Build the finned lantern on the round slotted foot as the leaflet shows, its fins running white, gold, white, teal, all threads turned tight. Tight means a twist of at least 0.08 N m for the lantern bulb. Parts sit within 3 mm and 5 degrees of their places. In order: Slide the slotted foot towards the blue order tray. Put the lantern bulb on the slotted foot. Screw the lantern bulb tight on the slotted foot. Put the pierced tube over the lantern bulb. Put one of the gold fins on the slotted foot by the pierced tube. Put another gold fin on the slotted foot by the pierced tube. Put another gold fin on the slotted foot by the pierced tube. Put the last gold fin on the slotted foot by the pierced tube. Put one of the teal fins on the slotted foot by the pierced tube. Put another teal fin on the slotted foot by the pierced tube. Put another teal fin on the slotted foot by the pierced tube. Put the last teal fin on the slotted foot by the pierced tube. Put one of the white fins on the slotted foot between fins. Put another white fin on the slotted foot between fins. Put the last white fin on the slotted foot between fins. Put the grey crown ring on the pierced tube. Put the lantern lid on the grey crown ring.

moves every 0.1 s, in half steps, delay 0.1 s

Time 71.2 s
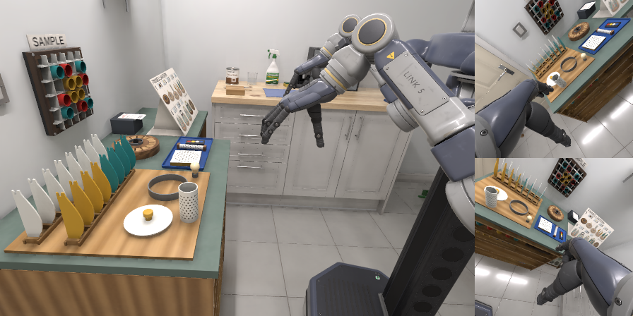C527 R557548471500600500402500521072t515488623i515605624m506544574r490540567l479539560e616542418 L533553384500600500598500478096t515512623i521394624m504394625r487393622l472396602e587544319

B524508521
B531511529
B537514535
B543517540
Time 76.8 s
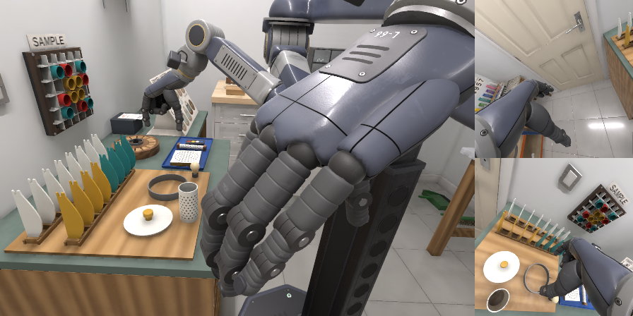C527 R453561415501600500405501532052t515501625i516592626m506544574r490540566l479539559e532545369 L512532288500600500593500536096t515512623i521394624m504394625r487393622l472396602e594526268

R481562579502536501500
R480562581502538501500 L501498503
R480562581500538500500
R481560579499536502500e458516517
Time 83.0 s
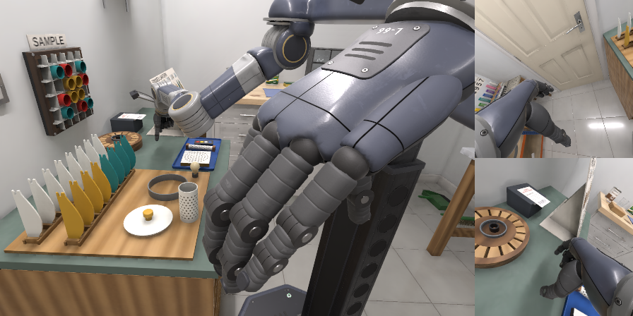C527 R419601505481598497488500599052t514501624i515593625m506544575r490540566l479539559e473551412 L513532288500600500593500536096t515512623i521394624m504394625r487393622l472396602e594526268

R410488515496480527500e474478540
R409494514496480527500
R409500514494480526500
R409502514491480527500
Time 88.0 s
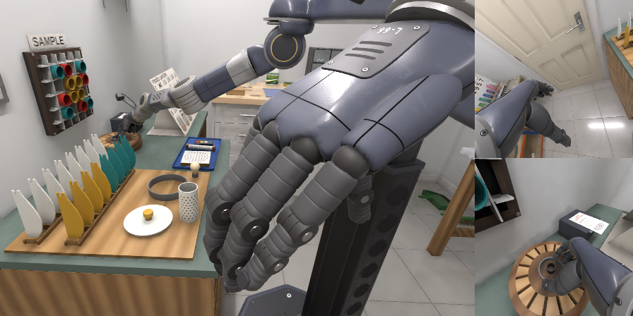C527 R378609510449583476458500591032t516515625i516580625m506544566r490541558l479540553e467546445 L513532288500600500593500536096t515512623i521394624m504394625r487393622l472396602e594526268

R532502484500502500500t500523495i502475495m500501498r500501498e502510457
R547502479500502500500t499519496m500501498l500501499
R558500472498502499500t498514496r499501499
R558498460498502499500t499508498r499501499
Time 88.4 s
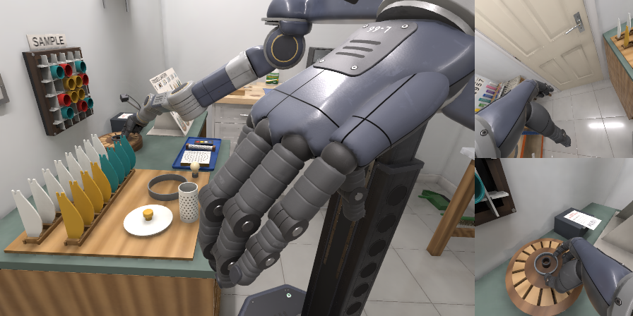C527 R387609509448583479461499592012t516533621i515576625m506545563r490542556l478542551e469550434 L512532289500600500594500535096t515512623i521394624m504394625r487393622l472396602e594526268

R549500455t500506499i502478496
R549500468500502500500t501509498i501491498r500501500
R540500479t499489503i498512504m500499503r500500503l501499502
R520500493t499492504i498508505m500499512r500498510l501497509
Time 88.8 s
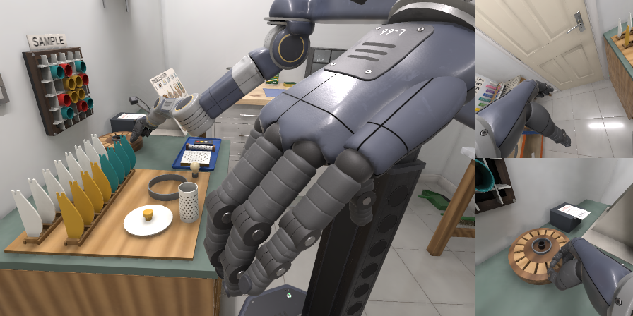C527 R397609500448583479462500593000t516538621i517557622m506544563r490543556l478541551e474555422 L513532288500600500593500536096t515512623i521394624m504394625r487393622l472396602e595526268

Rt499494504
Rt499503501
Rt500506500i500495500
Rt500506500i500495500
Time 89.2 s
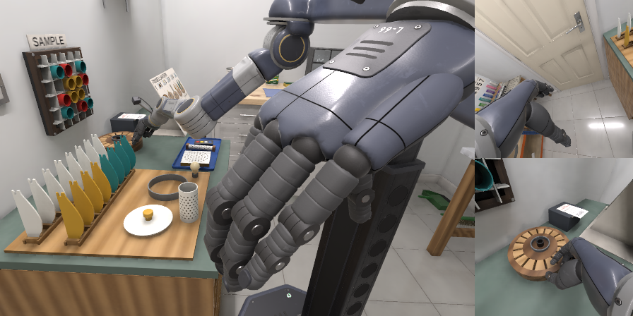C527 R397609500448583479462500592005t515533624i516562626m506544574r490541566l479539560e474556422 L513532288500600500593500536096t515512623i521394624m504394625r487393622l472396602e595526268

Ri500494500
R502500501t500504500i501494500
Rt500504500i501493500
R500496500t500492500i499507499
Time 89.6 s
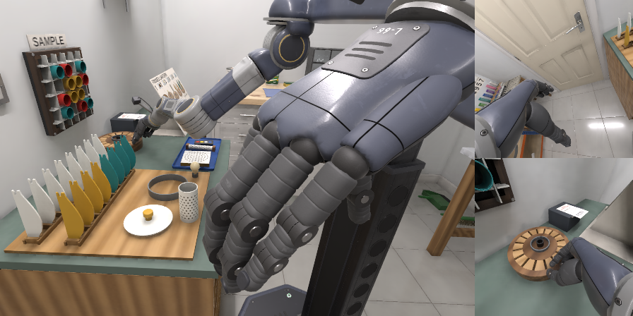C527 R397609500448583479462500592000t515538625i516556626m506544574r490541566l479539560e474556422 L513532288500600500593500536096t515512623i521394624m504394625r487393622l472396602e594526268

R500486500t500482500i498522499
R499476502t500474500i499527499
R495470504501496498500t500473500i500527500
R487470506503492495500t500480500i500517500
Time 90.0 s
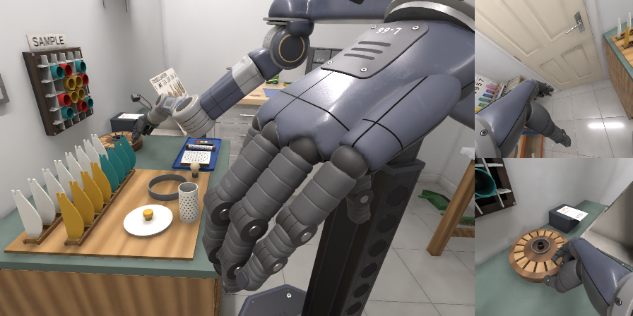C527 R396605500449583478461500592034t515514625i515582626m506544575r490541566l479539560e473554422 L513532288500600500593500536096t515512623i521394624m504394625r487393622l472396602e594526268

R479478513504488493500
R470490515504484489500
R467496518506482490500
R467498518506482490500
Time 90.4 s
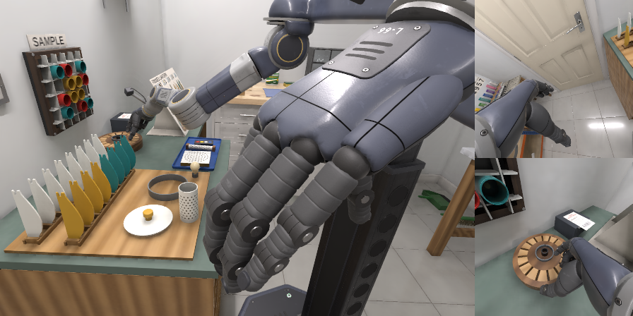C527 R390602503458588476450500587050t515502625i515591626m506544575r490541566l479539560e469550429 L513532288500600500593500536096t515512623i521394624m504394625r487393622l472396602e595526268

R468500516507482488500
R468500516509482489500
R469500517508482491500
R470498515508482491500
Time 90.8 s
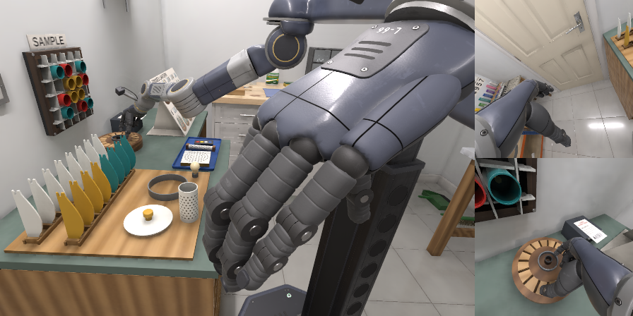C527 R384603507469592476440500580050t515502625i515591626m506544575r490541566l479539560e466546438 L513532288500600500593500536096t515512623i521394624m504394625r487393622l472396602e595526268

R471500513508484493500
R475500511507486495500
R483498509505490496500
R492498507504494498500
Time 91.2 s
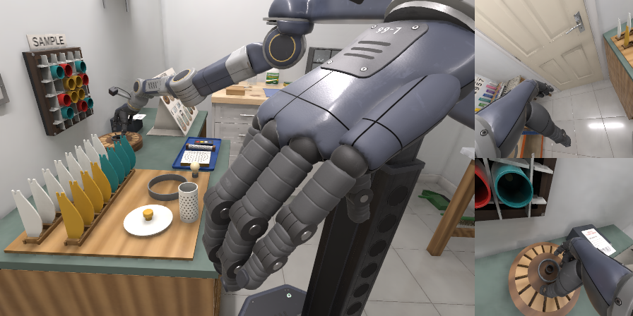C527 R378603510477595478430500572050t515502625i515591626m506544575r490541566l479539560e466541452 L513532288500600500593500536096t515512623i521394624m504394625r487393622l472396602e595526268

R497498501
hold
R503498499500500500500
hold
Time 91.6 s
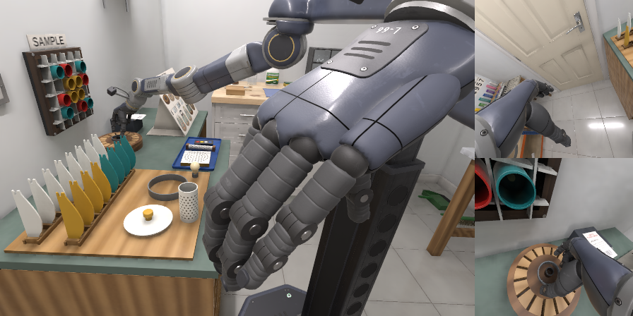C527 R377603510478595478429500571050t515502625i515591626m506544575r490541566l479539560e466540454 L513532288500600500593500536096t515512623i521394624m504394625r487393622l472396602e595526268

hold
R502504501
R504514500
R504518500
R505518499
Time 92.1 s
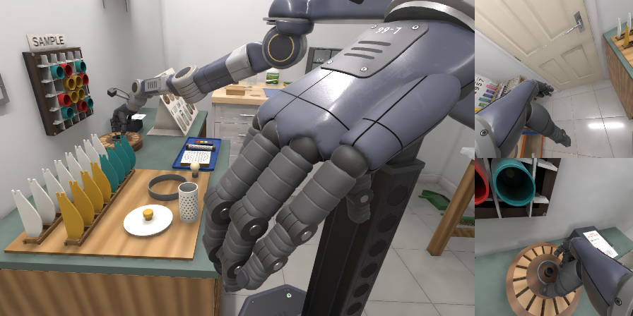C527 R377605510478595478429500571050t515502625i515591626m506544575r490541566l479539560e466540455 L513532288500600500593500536096t515512623i521394624m504394625r487393622l472396602e595526268

R504514500
R503510499
hold
R503500499
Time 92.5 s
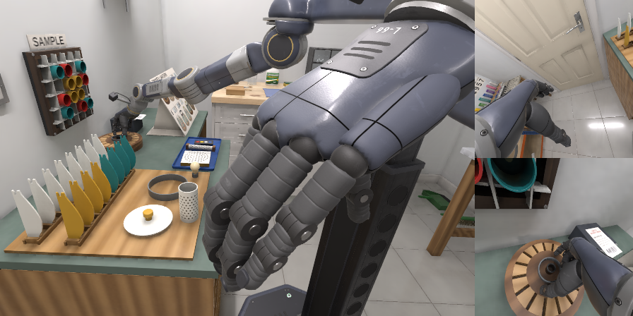C527 R377609510478595478429500571050t515502625i515591626m506544575r490541566l479539560e467541457 L513532288500600500593500536096t515512623i521394624m504394625r487393622l472396602e595526268

hold
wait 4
R503496499
hold
hold
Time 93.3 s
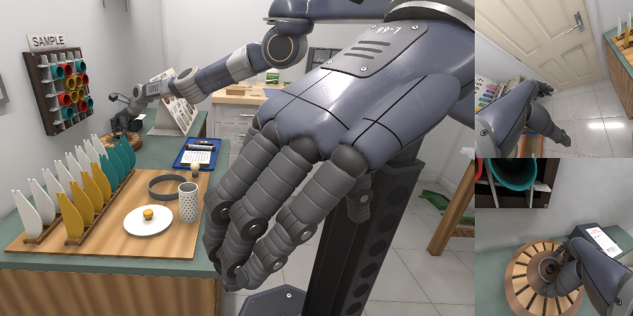C527 R377609510478595478430500571050t515502625i515591626m506544575r490541566l479539560e467541457 L513532288500600500593500536096t515512623i521394624m504394625r487393622l472396602e595526268

hold
Rt500503500i500496500
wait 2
Rt500503500i500496500
hold
Rt500503500i500496500
Rt500503500i500496500
Ri500496500
Rt500503500i500496500
Ri500495500
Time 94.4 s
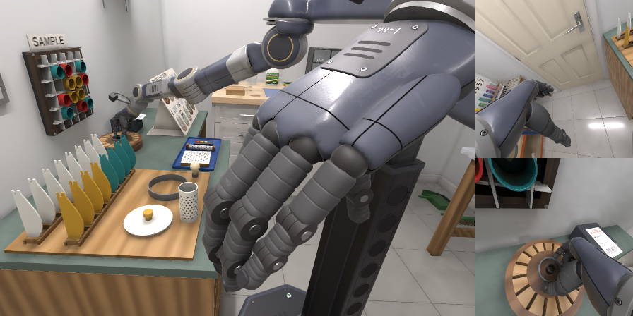C527 R377609510478595478429500571037t515511625i515581625m506544575r490541566l479539560e467541457 L512532288500600500593500536096t515512623i521394624m504394625r487393622l472396602e595526268

Rt500503500i500500499
Rt500503500i500501500
Ri501494500
Rt501515498i502481497m500500497r500500498l500501498
Rt502527495i503471493r500500497l501500497
Rt502531493i503468491m500500497l501500497
Rt502533492i503467491m500500497r500500497l501501497
Rm500500497r500500497l501501497
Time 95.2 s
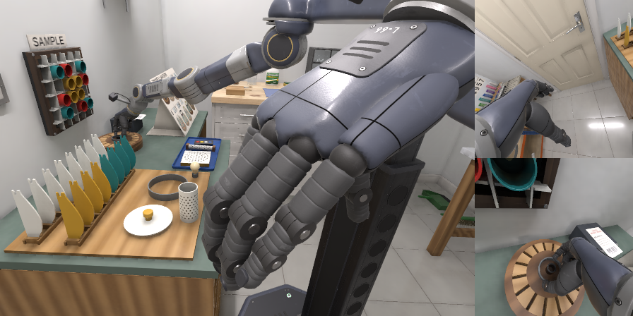C527 R377609510478595478429500571033t515513624i515578625m506544571r490541562l479539556e467541457 L512532288500600500593500536096t515512623i521394624m504394625r487393622l472396602e595526268

Rm500500497
R504498500m500500497r500501497l500500498
hold
R508498498m500500497r500501497l500500498
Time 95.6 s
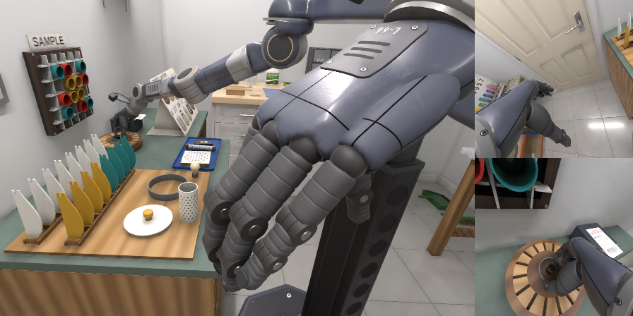C527 R377609510478595478429500571033t515513624i514579625m506544567r490541559l479540554e467541457 L512532288500600500593500536096t515512623i521394624m504394625r487393622l472396602e595526268

R516498493502500501500
R521498487500498500500t502530493m500500497r500501498l500501498
R530500480500496500500
R540504475499494497500e499518451
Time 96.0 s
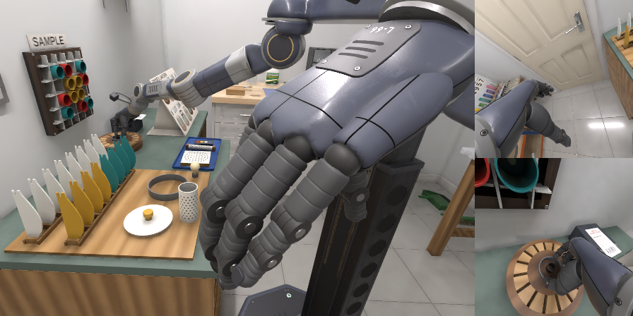C527 R380608509477595479429499570012t518530622i514571624m506544564r490542557l478541551e467544450 L512532289500600500593500536096t515512623i521394624m504394625r487393622l472396602e595526268

R539506469499492497500t499516495i505470490m500501499r500501499l500501499e500516452
R538506462498492499500t500513496i506465487
R535498467500492500500t501511497i503484495l500501500
R544506468498492496500i503482493
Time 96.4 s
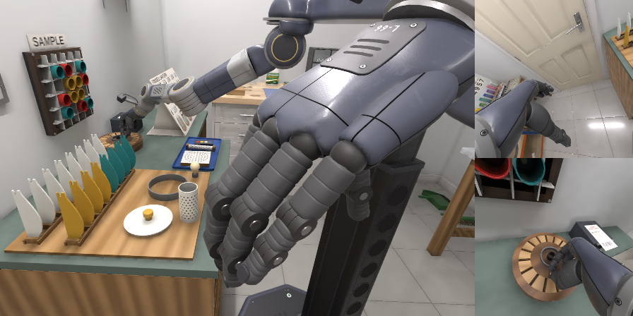C527 R388609503479595477425500566000t517541619i518551620m506545563r490543556l478542551e467548439 L513532288500600500593500536096t515512623i521394624m504394625r487393622l472396602e595526268

R533496482500494500500t501514495i502484493
R517500494t498493505i498508504m500499512r500497510l501497509
Rt498495505i497507504
Rt498497504i497504503
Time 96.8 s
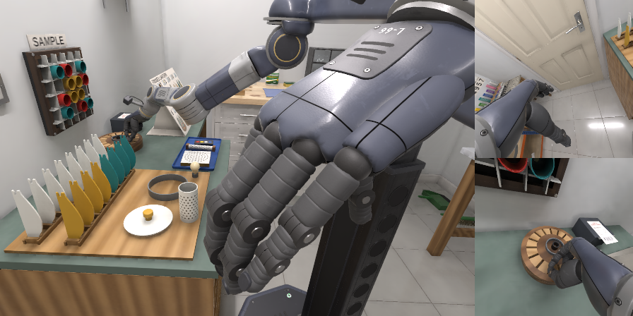C527 R392609500480595477423499564000t515538623i517556625m506543572r490540563l479539558e469550435 L513532288500600500593500536096t515512623i521394624m504394625r487393622l472396602e595526268

Rt500504501i500498501
Rt500506500i501495500
R500478500502500501500i501494500
R498450503503498502500t501512496i502489496m500500499r500500499l500500499
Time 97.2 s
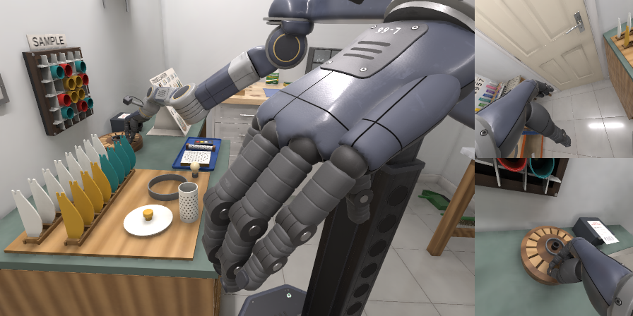C527 R392607501480595477423499564000t515541625i517554626m506544575r490540566l479539560e468550435 L513532288500600500593500536096t515512623i521394624m504394625r487393622l472396602e595526268

R487450506512492503500t503523490i504478490m500500497r500500497l501500497
R472470512523488504500
R466488515528486507500t502512495i502489495m500500497r500500497l501501497
R467494518527486509500t501502499i501497499m500500497r500500497l501500497
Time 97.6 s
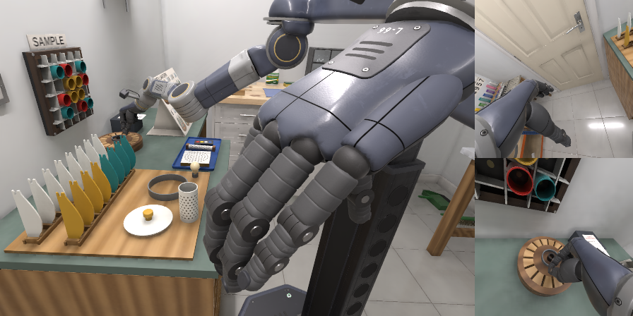C527 R386600503478597490419487557000t514543624i517552625m506544571r490540563l479539557e468549435 L513532288500600500593500536096t515512623i521394624m504394625r487393622l472396602e595526268

R467498518526488511500i501497499m500500497r500500497l500500498
R467498518526488511500i500497499m500500497r500501498l500500498
R470498515526490511500t501503498m500500497l500501499
R473498514523492511500m500500499
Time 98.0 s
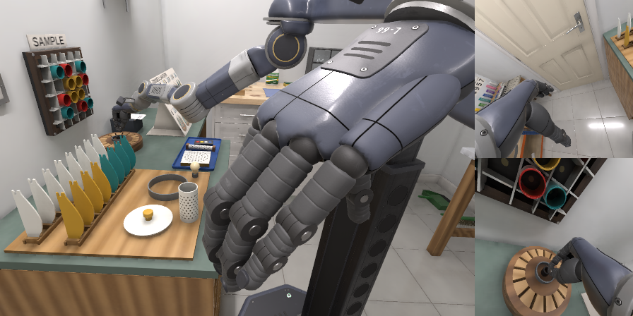C527 R379599507472596505415473546000t514542624i517553626m506544568r490540560l479539554e469550438 L513532288500600500593500536096t515512623i521394624m504394625r487393622l472396602e595526268

R480498511517492510500l500501500
R486498508512496507500i501497499
R494500506507498504500l500500501
Rr500500501
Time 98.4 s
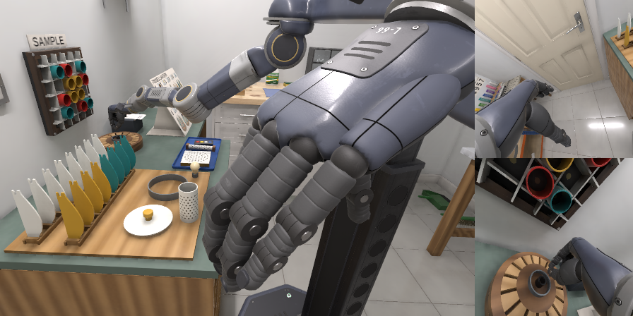C527 R374599510466593515415463538000t515541623i517553625m506544567r490541560l479540554e470551441 L513532288500600500593500536096t515512623i521394624m504394625r487393622l472396602e595526268

R502498501
R501498498
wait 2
Rt501505498
Rt504502499i499506502m500499503
Rt527515493i499535503m499500523r500496507l500500502
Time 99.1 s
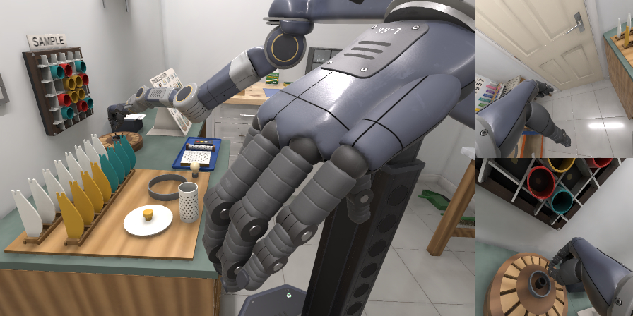C527 R374599510466593515415463538000t515542623i517553626m506544568r490541561l479540555e470551441 L513532288500600500593500536096t515512623i521394624m504394625r487393622l472396602e595526268

Rt543528482i500568490m497531553r498509541l500499519
Rt541540468i509577472m497586546r493553559l492521545
Rt519544460i509554471m499605511r493597534l482566539
Rt502534466i508524481m501573486r494595495l480581510
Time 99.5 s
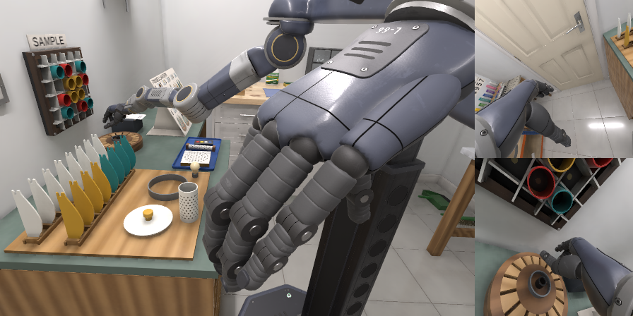C527 R374599510466593515415463538024t562574600i521628612m503598627r486567616l477547590e470551441 L513532288500600500593500536096t515512623i521394624m504394625r487393622l472396602e595526268

Ri503505495m501522489l485557488
Rt496508493i502499502m500503497r500516488l497522486
Rt497502500i499478512m500489506r500498501
Rt502498503i498455512m500466509r502475514l504491506
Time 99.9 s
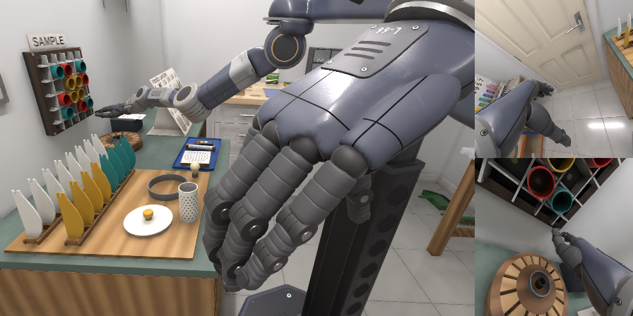C527 R374599510466593515415463538025t559601574i526639602m504644611r483642600l458619589e470551441 L513532288500600500593500536096t515512623i521394624m504394625r487393622l472396602e595526268

Rt506495504i497450503m501454505r503455511l506470510
Rt506495504i498465493m501457495r503450501l507460503
Rt504497502m500475493r502465495l506464495
Ri500495497m500489496l503481494
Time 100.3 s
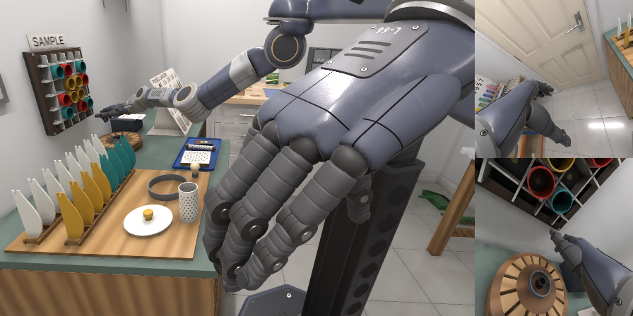C527 R374599510466593515415463538000t564597579i523584608m505592615r486591610l466583597e470551441 L513532288500600500593500536096t515512623i521394624m504394625r487393622l472396602e595526268

Rt500499501i500497498m500495498r501492497l501492498
Ri500498498m500497498l501496499
R503508499502502501500r500497498
R503524495505504503500
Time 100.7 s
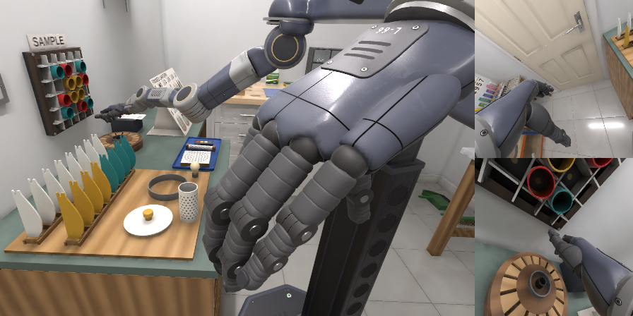C527 R374599510466593516416462538000t564596580i523580605m505584611r487579606l468569592e470552441 L513532288500600500593500536096t515512623i521394624m504394625r487393622l472396602e595526268

R502538492507506504500
R502546492509508505500
R502544492509506505500
R503536495507504504500
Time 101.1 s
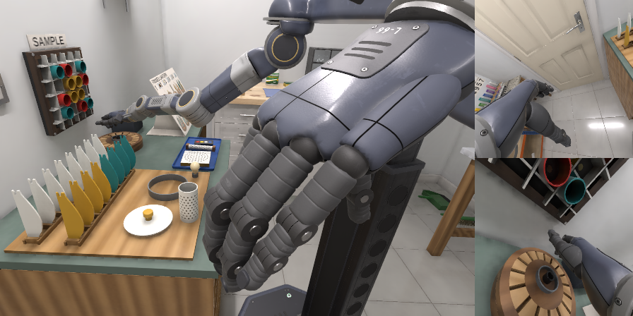C527 R374609508464591522419458540000t564596580i523580605m505584611r487578606l468568591e473556441 L513532288500600500593500536096t515512623i521394624m504394625r487393622l472396602e595526268

R504528498
R503522499
R502518501
R503516499
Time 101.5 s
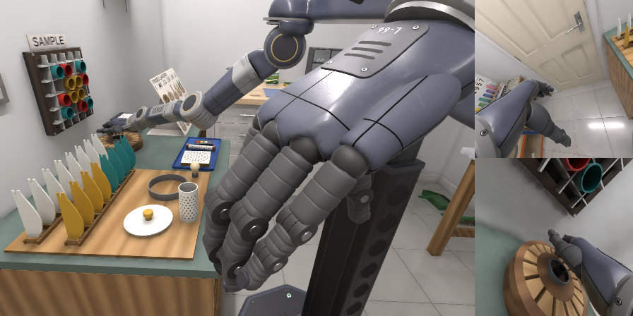C527 R374615508463590525420456540000t564596580i523580605m505584611r487578606l468568591e474557443 L513532288500600500593500536096t515512623i521394624m504394625r487393622l472396602e595526268

R505510499
R511502497500502500500
R516498493
R519500491
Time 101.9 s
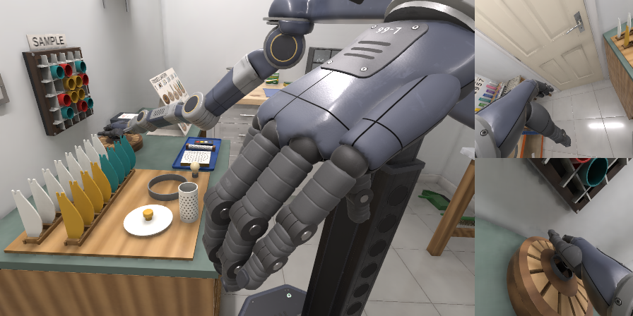C527 R375616508464590525420456541000t564596580i523581605m505585611r487580606l468568591e475558442 L513532288500600500593500536096t515512623i521394624m504394625r487393622l472396602e595526268

R523500488
R529502487500502500500m500496499r501496499
R532504484i500495499e515516467
R534506481i499493498m500492498r501493498e516518468
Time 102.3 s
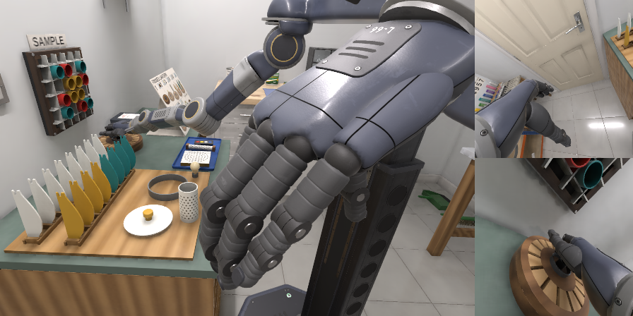C527 R378616506464589526420456541000t564596580i524586606m505591612r486584607l468568591e477561437 L512532289500600500593500536096t515512623i521394624m504394625r487393622l472396602e595526268

R534506481i499492498m500491498r501492498
R533508482500502500500i498491498m500491498r502490497
R531508483i498490497m500490498r502489496
R527510486i498489497m500489498r502488496
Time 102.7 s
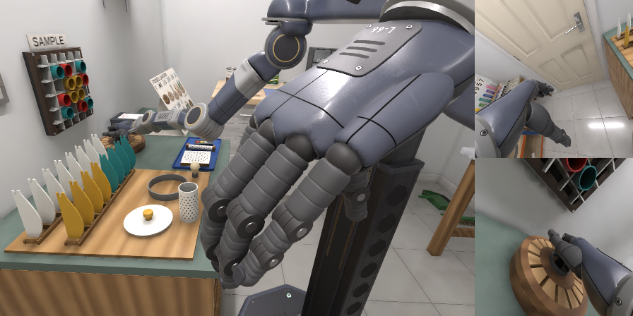C527 R382615504464589527421455542000t564596580i523585605m505592613r487580606l468568591e480564432 L512532289500600500593500536096t515512623i521394624m504394625r487393622l472396602e595526268

R520508489i500496499m500481496r500497499
R517506491i500501500m500477495r500503501
R515506490i500502501m500475494r499505502
R514506492i500503501m500474493
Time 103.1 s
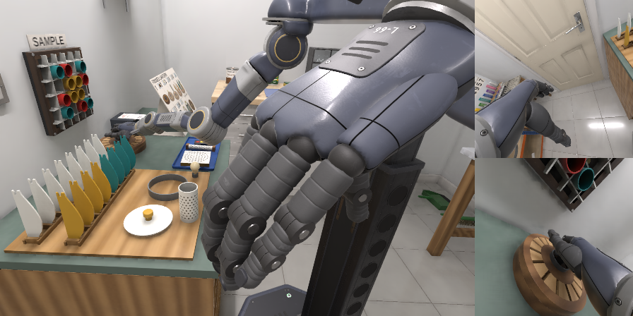C527 R384616503464589527421455542000t564596580i523577604m505598613r487574604l468568591e482565431 L512532288500600500593500536096t515512623i521394624m504394625r487393622l472396602e595526268

Rm500473492
Rm500473491r500501500
Rm500473491
Rm501473490
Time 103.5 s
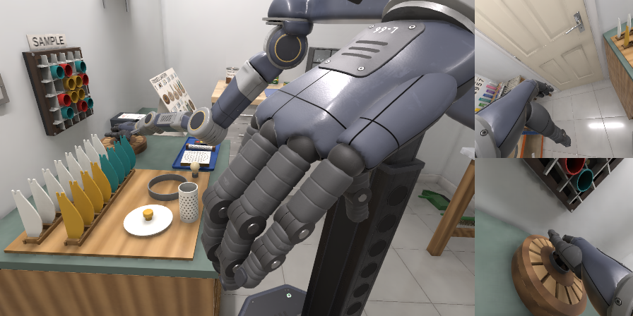C527 R384615503464589527421455542000t564596580i523580605m504593613r487578606l468568591e482565430 L512532288500600500593500536096t515512623i521394624m504394625r487393622l472396602e595526268

Rm501475491
Rm501475490
Rm500474490
R518510490
R527510486497502498500m500473489r500502501
